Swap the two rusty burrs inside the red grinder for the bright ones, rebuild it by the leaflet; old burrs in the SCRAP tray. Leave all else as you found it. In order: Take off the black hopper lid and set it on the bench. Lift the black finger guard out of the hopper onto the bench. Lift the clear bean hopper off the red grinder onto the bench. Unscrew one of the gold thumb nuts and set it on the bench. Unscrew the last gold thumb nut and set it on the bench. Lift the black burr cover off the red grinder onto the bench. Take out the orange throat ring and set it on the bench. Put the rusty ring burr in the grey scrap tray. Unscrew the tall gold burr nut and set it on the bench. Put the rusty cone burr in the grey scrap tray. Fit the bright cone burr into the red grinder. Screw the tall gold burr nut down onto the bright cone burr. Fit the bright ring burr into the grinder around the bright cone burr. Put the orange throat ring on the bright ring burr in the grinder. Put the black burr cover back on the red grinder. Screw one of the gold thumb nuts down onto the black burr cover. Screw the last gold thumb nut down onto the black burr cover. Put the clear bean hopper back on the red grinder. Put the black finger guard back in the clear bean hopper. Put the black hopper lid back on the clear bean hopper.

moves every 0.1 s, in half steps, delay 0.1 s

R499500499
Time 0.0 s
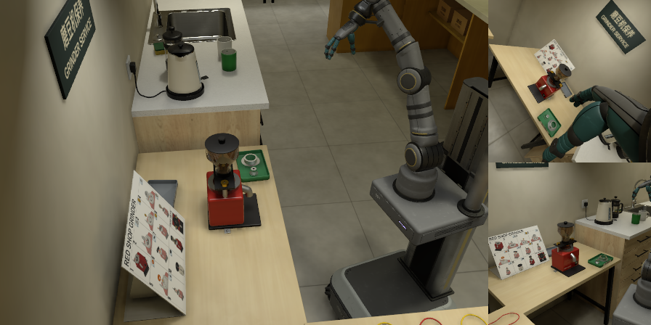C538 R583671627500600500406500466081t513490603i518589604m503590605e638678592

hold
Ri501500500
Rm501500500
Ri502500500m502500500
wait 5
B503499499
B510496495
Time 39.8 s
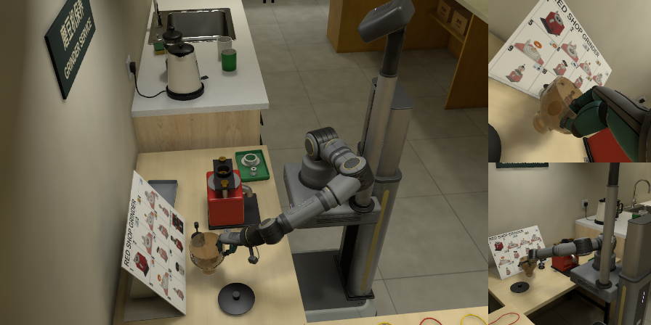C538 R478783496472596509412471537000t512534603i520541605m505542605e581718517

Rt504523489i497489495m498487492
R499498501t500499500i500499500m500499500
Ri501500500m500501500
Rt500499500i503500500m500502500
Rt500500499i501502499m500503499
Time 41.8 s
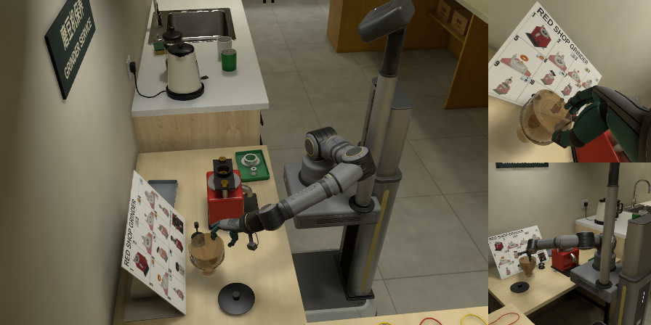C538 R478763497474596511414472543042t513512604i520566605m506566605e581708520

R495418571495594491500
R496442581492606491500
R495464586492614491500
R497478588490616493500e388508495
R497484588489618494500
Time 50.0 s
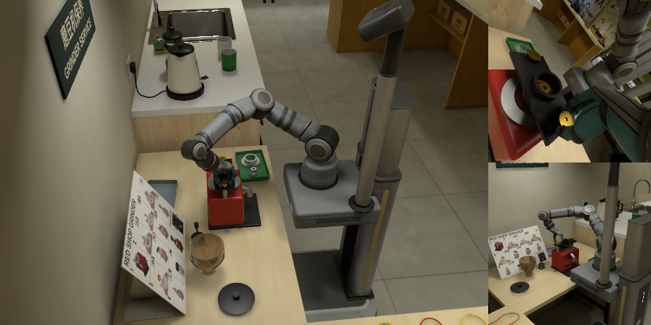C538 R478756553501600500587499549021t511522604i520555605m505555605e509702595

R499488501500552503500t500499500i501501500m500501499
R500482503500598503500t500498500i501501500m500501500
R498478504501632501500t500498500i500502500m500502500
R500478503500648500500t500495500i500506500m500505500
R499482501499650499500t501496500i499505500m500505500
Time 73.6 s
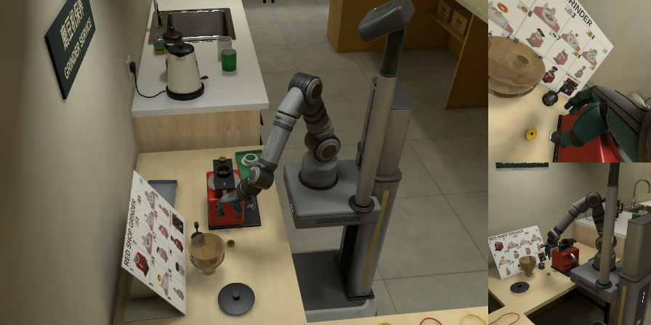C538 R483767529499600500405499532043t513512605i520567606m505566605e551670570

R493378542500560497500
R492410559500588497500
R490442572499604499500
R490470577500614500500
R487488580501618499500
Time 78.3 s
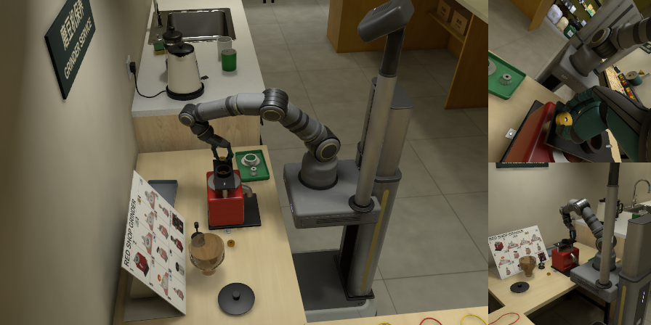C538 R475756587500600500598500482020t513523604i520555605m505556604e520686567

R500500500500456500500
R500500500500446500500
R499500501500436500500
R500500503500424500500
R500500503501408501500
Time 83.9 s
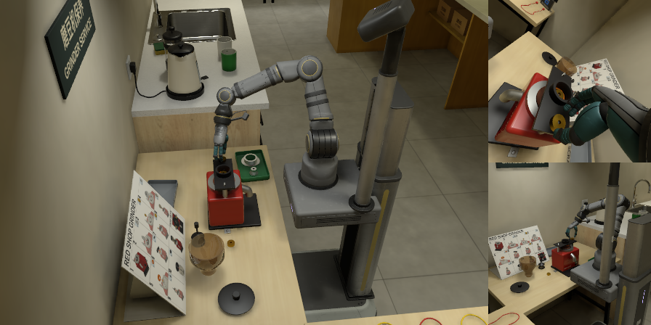C538 R475752587500600500449500414033t513517605i520562606m505562605e559677612

R500504503501648499500e574444380
R501508504499632499500e553466401
R498504504499616501500e537478416
R497500503499600501500
R497500500499594501500
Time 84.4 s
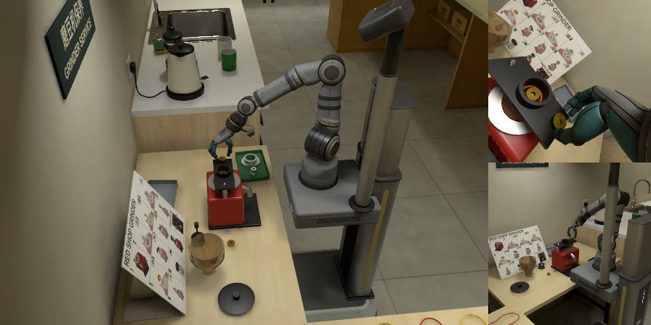C538 R475752587501600501401501489033t513517605i520562606m505562605e570669590

R499500499499592501500
R499502499499592501500
R497500500500604500500
R496498501500622500500
R496496501501638501500
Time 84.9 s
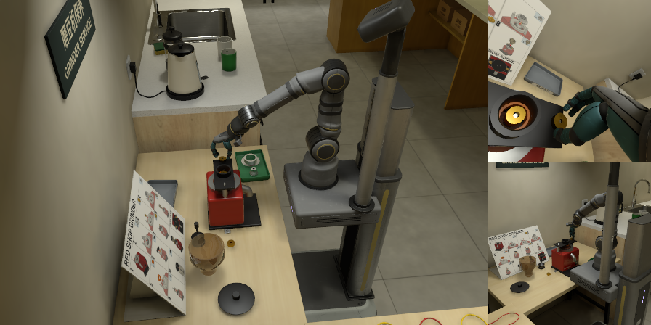C538 R475753587502600499417502556033t513517605i520562606m505562605e566668579

R496496501501648504500
R497498500503650503500
R500500500501652501500
R500500500501652499500
R501500501501652499500
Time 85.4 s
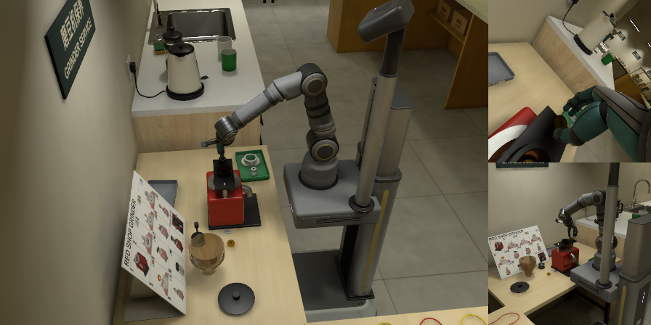C538 R475752587500600499508501600033t513517605i520562606m505562605e545671576

R501502501501650499500
R503504500501650499500
R501508501500650500500
R500512500500650500500
R501516501499638499500e449538495
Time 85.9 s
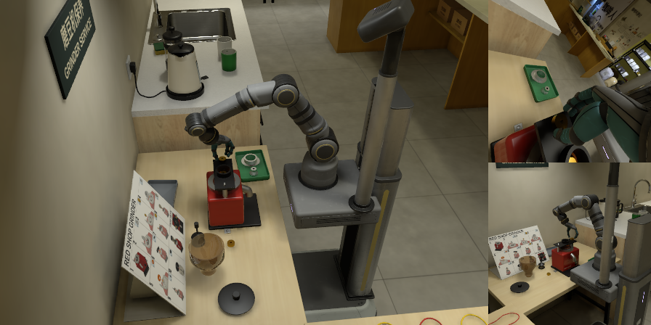C538 R475754587499600500592501540033t513517605i520562606m505562605e526680577

R501516501500616497500e462534459
R500512500500588500500e471532434
R496506498501552501500e484522444
R497500500
hold
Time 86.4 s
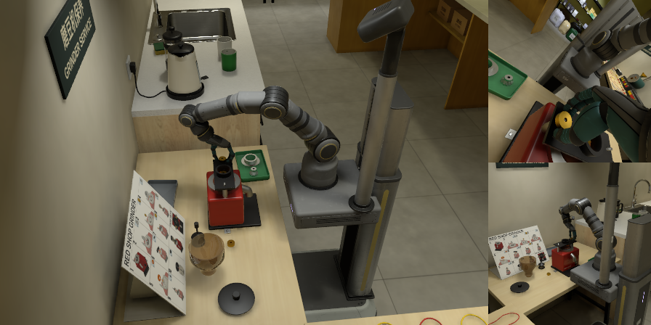C538 R475756587500600500598500482033t513517605i520562606m505562605e520686568

hold
hold
Rt500502500i500498500
Rt500506500i500494500m500496501
Ri500494500
Rt500505500i500494500m500495500
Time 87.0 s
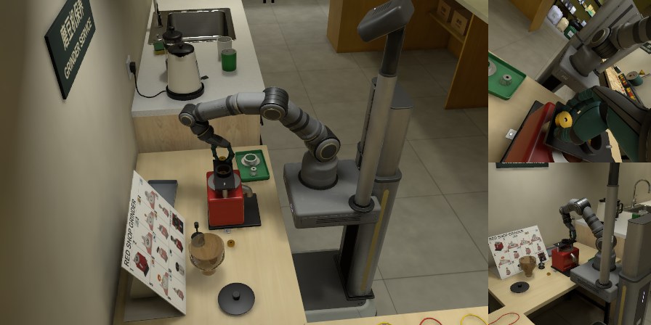C538 R475756587500600500598500481025t513520605i520557606m505559606e520686568

Rt500499500i500496500m500494500
Rt500499500i500499500m500494500
Rt500507499i499495499m500498499
Rt501516496i499492497m500495497
Rt502522493i498489496m500492496
R499500501500480500500t501516495i499491497m500493497
R499500501500450500500
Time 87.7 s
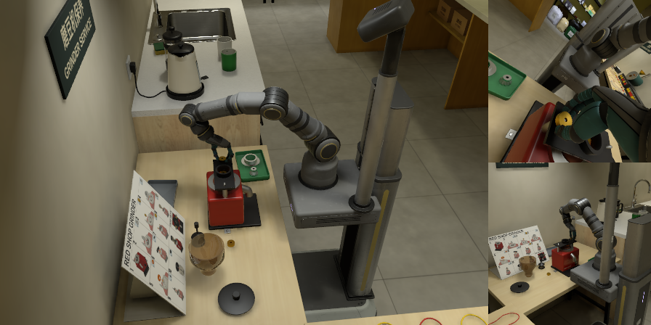C538 R475756587500600500598500481021t513522604i520555605m505556605e520686568

R499500501500410500500
R499498501500378500500t501516495i498490497
R499498501500358500500
R499498501500348500500t501518495m500492497
R499498501500346500500i499489497
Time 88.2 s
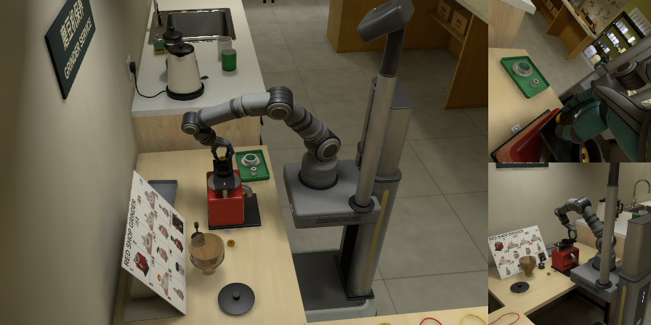C538 R475756587499600500586501551021t513522604i520555605m505556605e529680564

R499498501500344500500t502519494m499491497
R499498501501344499500t502521493i498488496m499490496
R499498501501344499500
R497498503500346500500
R499498501500346500500
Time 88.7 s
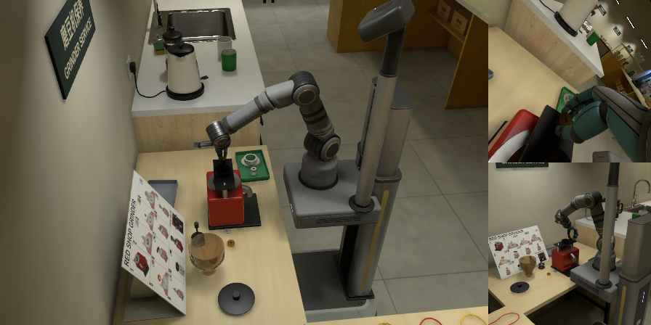C538 R475756587500600500493500600021t513522604i520554605m505555605e549670572

R499498501500346500500i499489497m500492497
R499498501500346500500
R499498501500354500500e574504576
R499498501500366503500
R497494503500376503500e534526622
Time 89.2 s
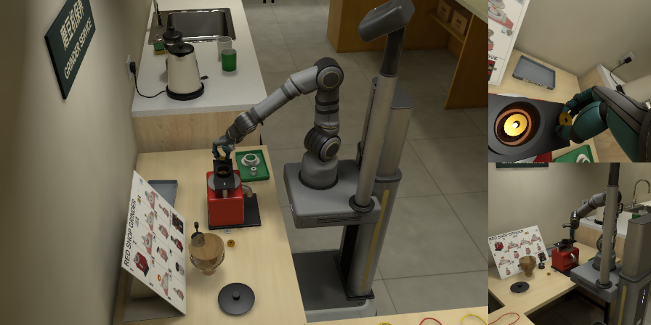C538 R475756587502600500409502541020t513522604i521554606m505555605e567668587

R496494504500374503500
R497496503500366500500
R497502503500354500500
R497502503501348499500
R497502503500344500500
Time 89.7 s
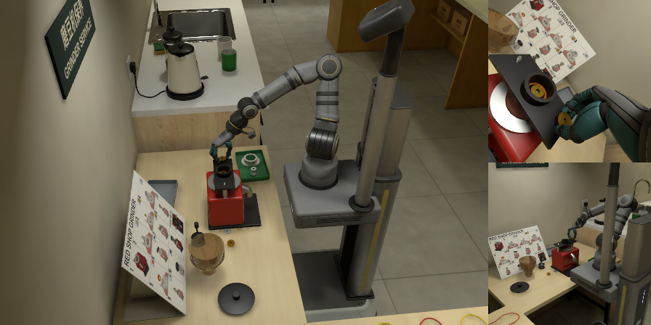C538 R475755587500600500413500450020t513522605i521554606m505555605e567689627

R499502501501344499500
R499502501500344497500e373594528
R499500501501344499500e366550488
R499500501501344499500e366516458
R500500503500344500500e373498440
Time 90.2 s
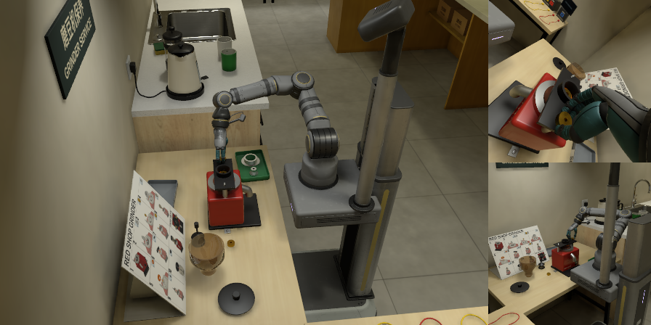C538 R475756587500600501506501400020t514522605i521554606m505554604e542709635

R500500503500344500500e384478422
R498498504501344499500e400470413
R497498503503344500500e420460408
R497498503503346500500e438470421
R497498503501362499500e461474438
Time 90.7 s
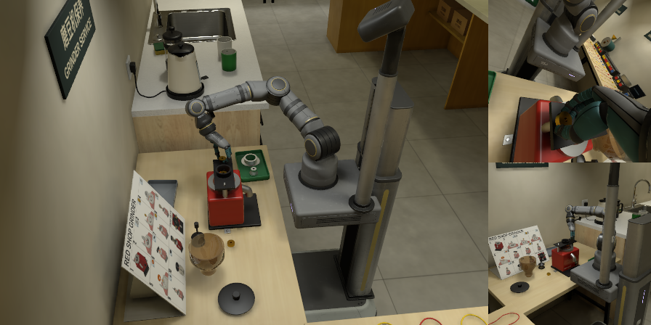C538 R475756587499600500592501461020t514522604i521554606m505555604e522704619

R498498504501384499500e479474454
R498498504501424499500t499522493i497488496
hold
R500498503501486501500
R499498501
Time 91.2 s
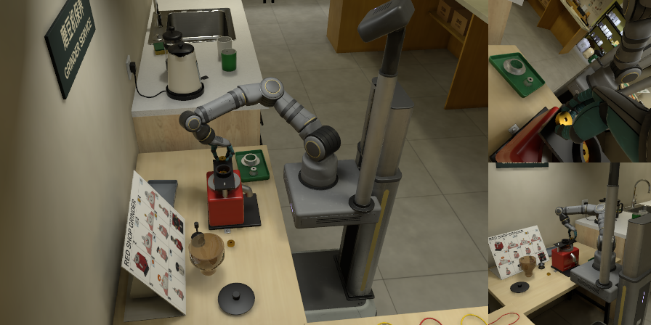C538 R475756587501600499597500524020t513522604i520555606m505555604e519701613

hold
hold
R499496501501504501500t500512497i499493498m500496499
R499494501501514501500t500501500i500499500m500499500
R499490501501554501500t500499500i500501500m500501500
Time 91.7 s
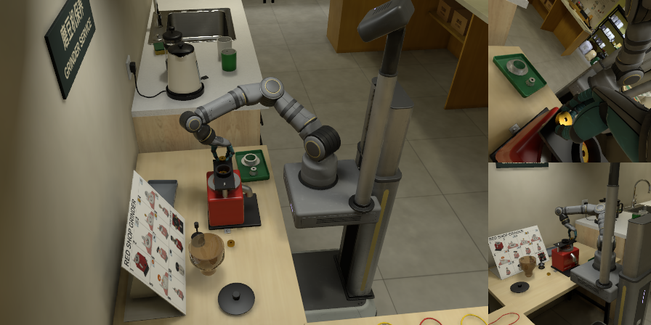C538 R475756587500600499597500523022t513522605i520556606m505556605e520700613

R500484503501598501500t500498500i500501500m500501500e521492519
R498478504500634500500t500498500i499501500m500502500e537484528
R500476503500648500500t500497500i499502500m500503500e555472536
R499482501500650500500t500495500i499506500m500506500e572466539
R499488501500650500500t500497500i500505499m500504500e588456539
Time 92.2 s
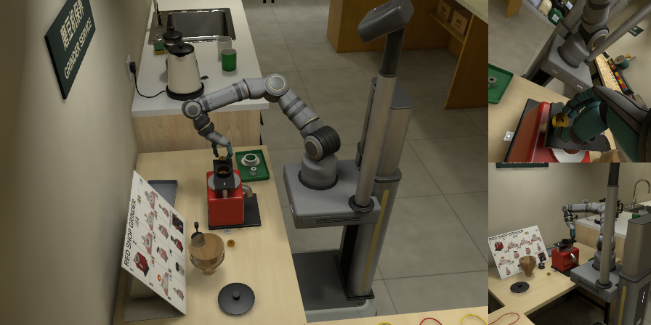C538 R475753587499600500582501443030t513518605i520560606m505560605e527697618

R499494501499652499500i500503499e602446528
R499496501499652499500m501500500
R500496503499652499500
R500496503500650500500e622418455
R500498503499650501500
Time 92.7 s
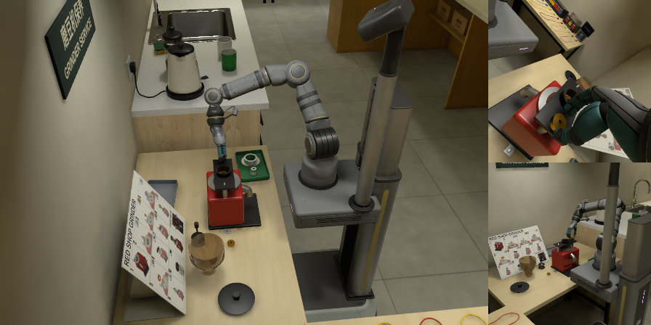C538 R475752587500600500489501401034t513516605i520562605m506562605e549684619

R499498501499650501500
R499502501500648500500
R500504503501646499500e571444379
R500508503501630499500e553464401
R498504504500614500500e540480422
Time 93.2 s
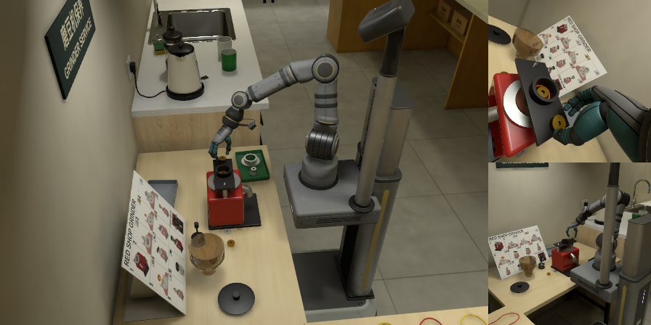C538 R475752587502600501409502459034t513516605i520563605m506562605e567670597

R497500503500600503500
R497500500500596503500
R499500499499594501500
R499500499499594501500
R497500500499604501500
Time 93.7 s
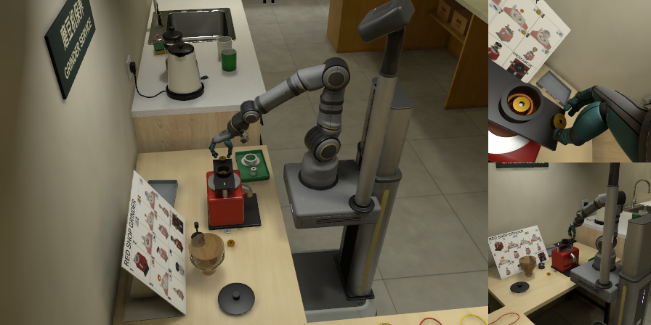C538 R475752587501600500404501527034t513516605i520563605m506562605e569668581

R496500501500622503500
R496498501500640503500
R496496501501648504500
R499496501501652501500
R500498500501652501500
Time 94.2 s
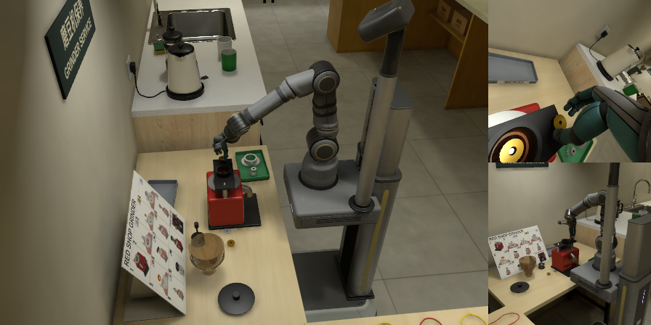C538 R475752587500600499465501594034t513516605i520563605m506562605e555668577

R500500500501652499500
R500502500501650499500
R501502501501650499500
R503504500500650500500
R503508500500650500500
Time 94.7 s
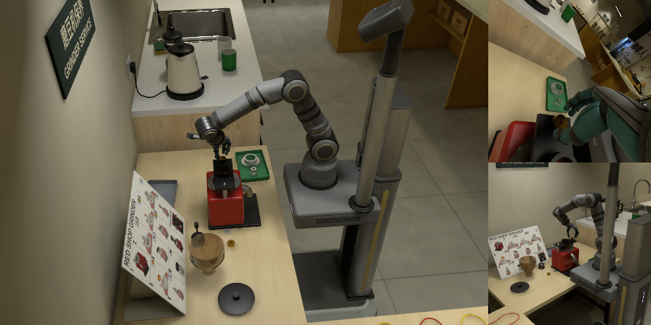C538 R475752587499600500566501575034t513516605i520563605m506562605e532677576

R500512500500650500500
R501516501500638497500e448538494
R500516500500616497500e461534458
R500512500499588499500e471532431
R496506498500552503500e484522444
